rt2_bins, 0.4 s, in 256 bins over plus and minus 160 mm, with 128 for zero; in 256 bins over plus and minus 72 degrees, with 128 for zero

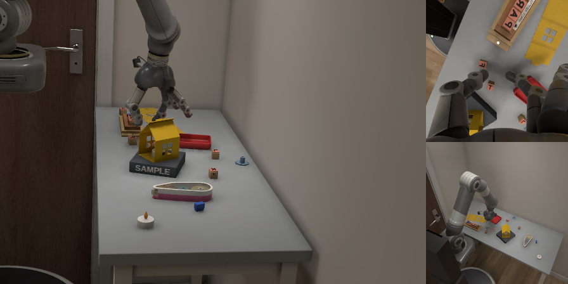R 454 -18 79, -8 17 -98, 90 44 0, 35, tips 0 -30 176, 30 123 158, 0 29 178, -30 124 157. Camera 188 -1761 617, 25 91 -32, 97 -23 8

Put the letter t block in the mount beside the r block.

0 132 109 128 131 129 189 195 128 128 128 128 128 128 128 128 128 128 128 128
